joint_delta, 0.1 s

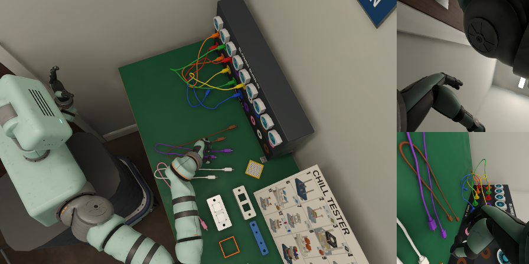R joints 66 88 -52 135 60 -64 31, 530 -250 884, 52 -37 -77, 58 81 0, 14, tips 14 21 91, 14 58 92, 5 37 62. L joints -30 24 -18 144 0 79 27, 238 228 1001, 48 -50 72, -5 -83 -55, 81, tips 13 10 103, 18 -89 104, 3 -90 105. Torso joints 135. Base. Camera 349 -425 1875, 18 25 -95, 81 -58 0

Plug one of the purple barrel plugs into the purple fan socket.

R460472488482432516507499t500500500i500499500m500500500 L499500500500499501500500t500500500i500500500m500500500
